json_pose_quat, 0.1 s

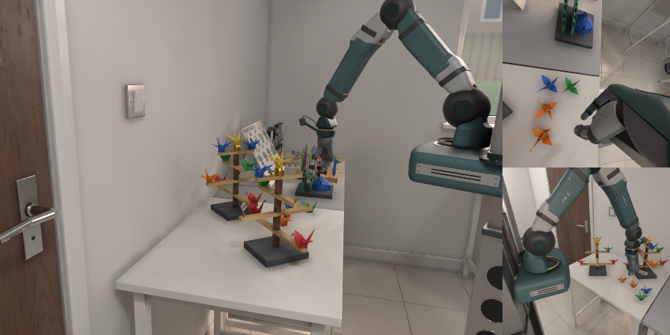R 503 30 174, 12 59 -80, -17 -78 -60, 5, tips 15 32 124, 16 62 126, 6 44 74. Base. Camera -158 1197 506, 61 -76 -23, -77 -64 3
{"arm": {"position": [0.503, 0.030, 0.174], "rotation": [0.315, -0.943, 0.101, -0.028], "gripper": 0.005, "thumb": [0.015, 0.032, 0.124], "index": [0.016, 0.062, 0.126], "middle": [0.006, 0.044, 0.074]}, "base": [0.000, 0.000, 0.000]}

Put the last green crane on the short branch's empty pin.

{"arm": {"position": [0.513, -0.024, 0.140], "rotation": [0.313, -0.935, 0.160, -0.051], "index": [0.015, 0.062, 0.126]}}
